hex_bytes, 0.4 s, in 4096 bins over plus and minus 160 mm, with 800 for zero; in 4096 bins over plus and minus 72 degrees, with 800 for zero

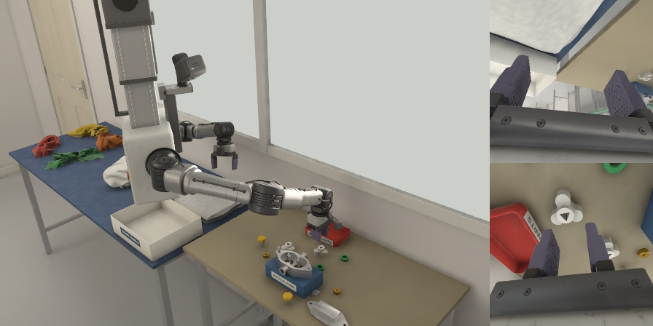R 230 1076 1497, 0 100 0, -72 0 -69, 36. L -153 984 1948, -5 94 -34, 92 -9 -39, 94. Base. Camera 1173, -3 45 89, 100 6 0

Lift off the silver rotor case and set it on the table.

885C1961A7FC800800219800800800800800800000800800800
